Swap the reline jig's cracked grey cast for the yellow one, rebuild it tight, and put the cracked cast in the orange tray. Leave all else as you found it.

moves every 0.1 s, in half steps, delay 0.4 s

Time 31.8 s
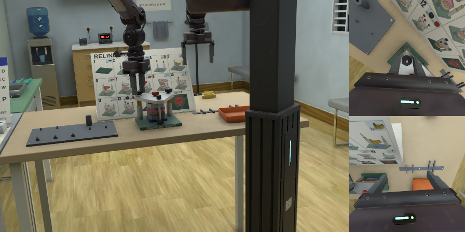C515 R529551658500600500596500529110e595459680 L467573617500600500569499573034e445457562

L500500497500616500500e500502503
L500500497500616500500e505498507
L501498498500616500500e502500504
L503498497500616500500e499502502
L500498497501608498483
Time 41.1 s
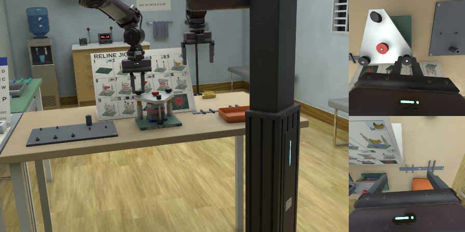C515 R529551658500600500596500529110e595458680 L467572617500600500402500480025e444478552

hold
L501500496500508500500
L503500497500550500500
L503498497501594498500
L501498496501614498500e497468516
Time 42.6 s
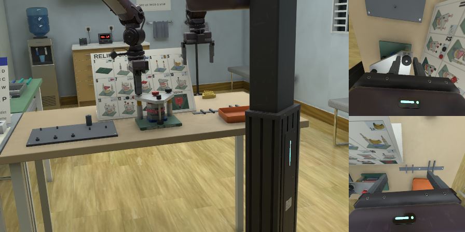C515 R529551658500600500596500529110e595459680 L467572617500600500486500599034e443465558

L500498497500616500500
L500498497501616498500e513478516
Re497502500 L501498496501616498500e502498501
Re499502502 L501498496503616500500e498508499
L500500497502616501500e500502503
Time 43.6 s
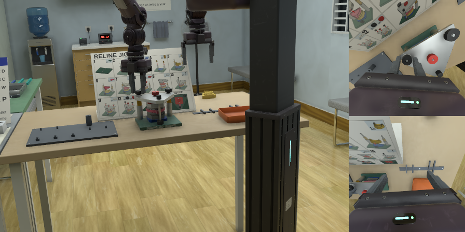C515 R529551658500600500596500529110e595459680 L467572617500600500586500449034e448451565

hold
hold
hold
hold
L500498497500454500500e481540479
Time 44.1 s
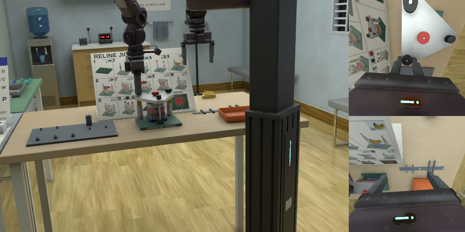C515 R529551658500600500596500529110e595459680 L467572617500600500518500402027e449449567

L500498497500406500500
L500498497501390498500
L500498497500390500500
L500498497500390500500
L500498497500390500500
L500498497500392500500
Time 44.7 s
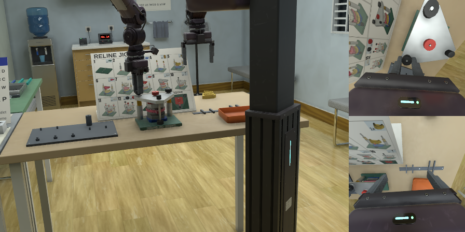C515 R529551658500600500596500529110e595459680 L467572617500600500559500420026e446455563

L500498497500392500500
L500498497500390500500
L500498497500390500500e501520490
L500498497500390500500
L500498497500390500500
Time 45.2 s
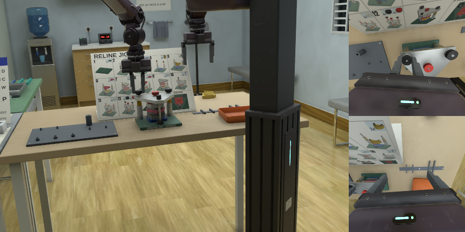C515 R529551658500600500596500529110e595459680 L467572617500600500599500512026e443465557

L500498497500390500500e504524493
L500498497500392500500
L500498497500392500500
L498498496500390500500e505522494
L498498496500390500500e502500504
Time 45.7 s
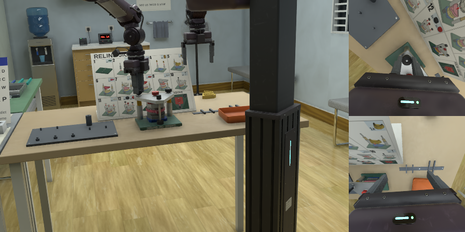C515 R529552658500600500596500529110e595459680 L468572617500600500538500592026e443473554

L498498496500390500500e500498503
L498498496500390500500e500496503
L498498496500392500500
L498498496500392500500e502502501
L498498496500390500500e499494504
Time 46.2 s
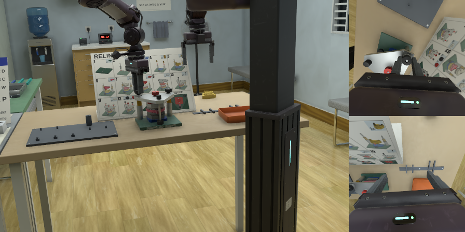C515 R529551658500600500596500529110e595459680 L468572617500600500438500579026e444478552

L500498497500390500500e500494506
L500500497500392500500
L500500497500392500500
L501498496500398500500e507520495
L501494496500436500500
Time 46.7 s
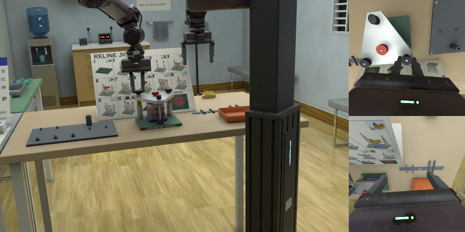C515 R529552658500600500596500529110e595459680 L467572617500600500401500485026e444478551

L501492496
L500494497
hold
hold
L500478497e493480505
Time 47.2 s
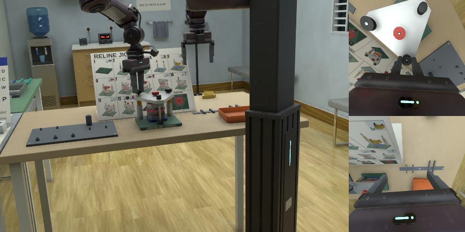C515 R529551658500600500596500529110e595459680 L467571617500600500442500418026e445482550

L500462494500502500500e486462507
L496464483500514500500e483456499
L493478471500528500500e480460486
L486494457500544500500e479472472
L480506446500556500500e480484462
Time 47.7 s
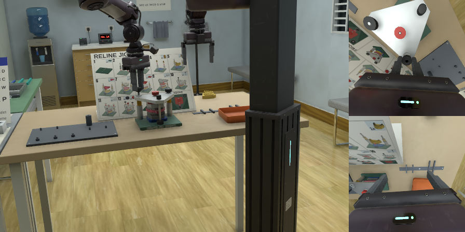C515 R529551658500600500596500529110e595459680 L467568617500600501442501419026e444480550

L479510441500560500500e481486455
L479512441500562500500e482486453
L480516444500564500500e485486459
L481522445500564500500
L483532452500564500500
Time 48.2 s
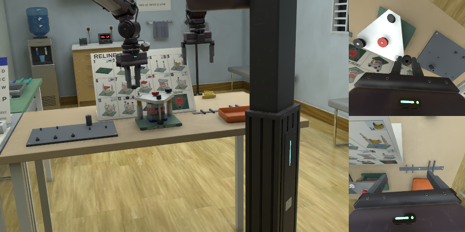C515 R529551658500600500596500529110e595459680 L463565607500600500416500446026e438471544

L487544460500564500500e498512475
L490562471500560500500
L494578482500558500500
L498588490502556501500
L500588497502550501500
